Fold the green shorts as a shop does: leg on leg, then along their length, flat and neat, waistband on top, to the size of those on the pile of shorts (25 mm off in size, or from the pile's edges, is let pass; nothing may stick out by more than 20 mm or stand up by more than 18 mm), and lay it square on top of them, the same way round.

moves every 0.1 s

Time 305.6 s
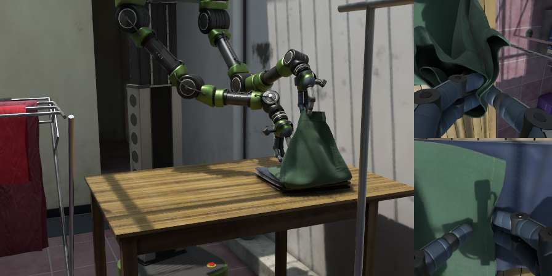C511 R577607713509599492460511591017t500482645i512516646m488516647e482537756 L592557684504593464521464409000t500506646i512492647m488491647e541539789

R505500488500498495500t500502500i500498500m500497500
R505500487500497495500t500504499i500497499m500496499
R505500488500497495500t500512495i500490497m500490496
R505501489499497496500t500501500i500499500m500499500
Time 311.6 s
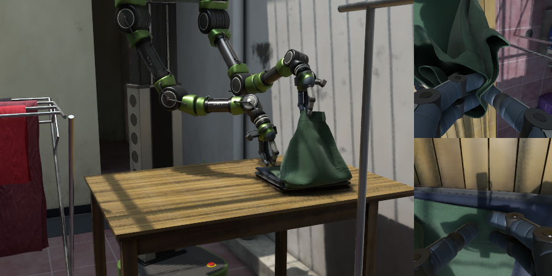C511 R561608703517598495459512590010t500486645i512513647m488513646e464549755 L592557684504593464521464409000t500506646i512492647m488491647e541539789

R498499495500501496500
R497499490500501493500
R497499486499501490500
R497500484499501487500
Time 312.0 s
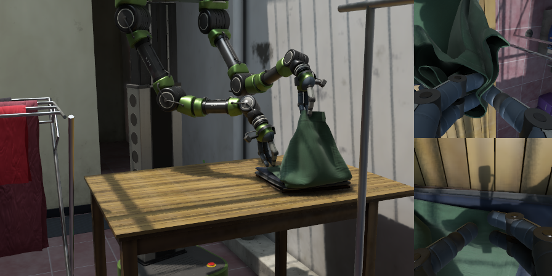C511 R561608700523597494460515591010t500486645i512513647m488513646e461551755 L592557684504593464521464409000t500506646i512492647m488491647e541539789

R497502483499501487500
R497503485499501488500
R498503488499501491500
R498505493500501494500
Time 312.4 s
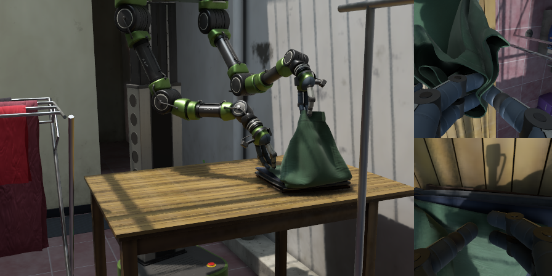C511 R560609695536593493464521591010t500486645i512513647m488513646e456553754 L592557684504593464521464409000t500506646i512492647m488491647e541539789

R499506497
R499508500
R499509501
R499508501
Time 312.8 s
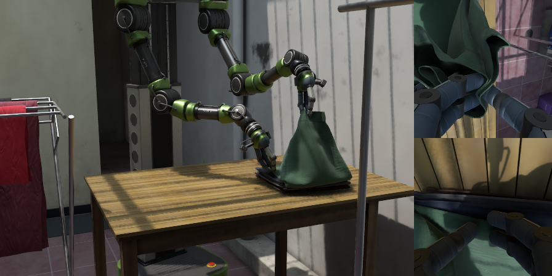C511 R560611694539592493465522591010t500486645i512513647m488513646e456553754 L592557684504593464521464409000t500506646i512492647m488491647e541539789

R500505500
R500502500
R501500501
R502499502
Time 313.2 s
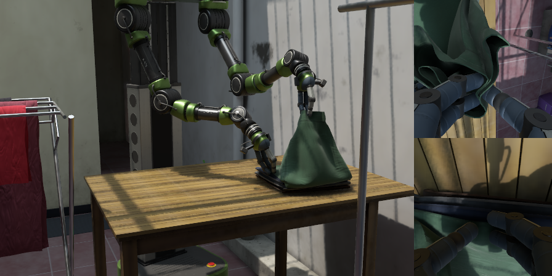C511 R561613694539592493465522591010t500486645i512513647m488513646e456553754 L592557684504593464521464409000t500506646i512492647m488491647e541539789

R504499503
R506499503
R508500503
R509500504
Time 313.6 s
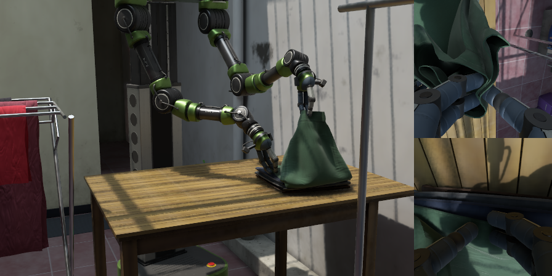C511 R562613695539592493465522591010t500486645i512513647m488513646e458552753 L592557684504593464521464409000t500506646i512492647m488491647e541539789

R510499504
R511499505i500501500
R512499505
R512499505
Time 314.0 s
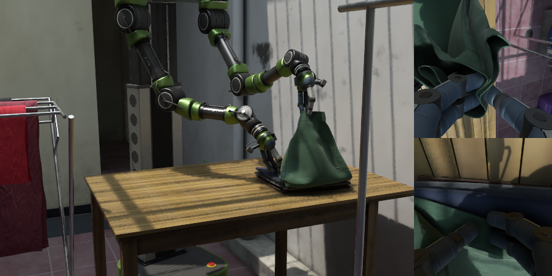C511 R567613696539592493465522591010t500486645i512513646m488513646e462550753 L592557684504593464521464409000t500506646i512492647m488491647e541539789

R512499504
R512499504
R511499504
R510499504
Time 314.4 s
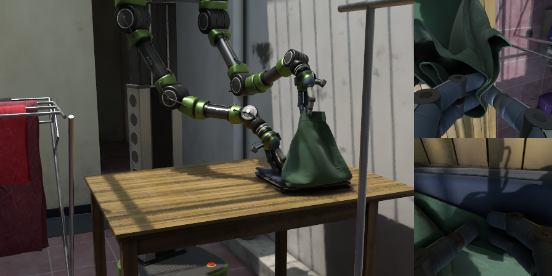C511 R571613697539592493465522591010t500486645i512513646m488513646e466548752 L592557684504593464521464409000t500506646i512492647m488491647e541539789

R509499504
R507499504
R507499503
R505499503t500499501m500500501
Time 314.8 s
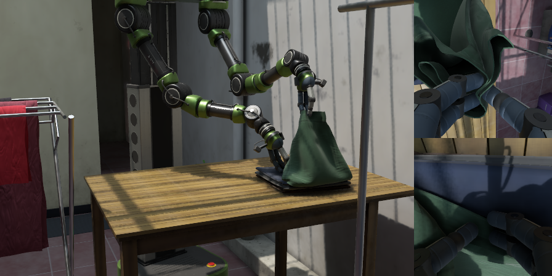C511 R574613698539592493465522591010t500486645i512513646m488513646e468546752 L592557684504593464521464409000t500506646i512492647m488491647e541539789

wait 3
Rm500501500
Rt500500499
Rm500502500
hold
Rt500492500i500509500m500511500 L500500500500500501500
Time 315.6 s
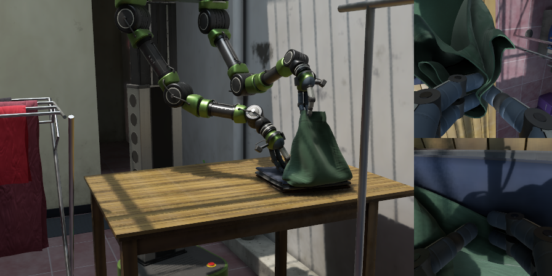C511 R575613699539592493465522591011t500486645i512513646m488513647e469546752 L592557684504593464521464409000t500506646i512492647m488491647e541539789

R499498501499499500500t500486500i500516500m500519499 L502501499
R497498501498498501500t500487500i500518500m500520499 L503502498
R495497502498497502500t500490500i500515500m500516499 L502501498
R494496502497495503500t500493500i500511500m500506500 L501500497
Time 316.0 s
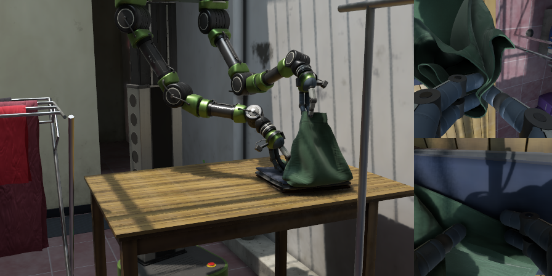C511 R574613699538592492463523590041t500472645i512528646m488532646e469546752 L593558683503593465521465409000t500506646i512492647m488491647e542538788

R493495502496494504500t500498500i500505500 L500499497
R492494502495492505500t500508499i500493500m500493500 L500499496
R492493502494491506500t500519495i500483498m500486498 L500500495499500500500
R493493502494489507500t500526491i500477495m500480496 L500500495
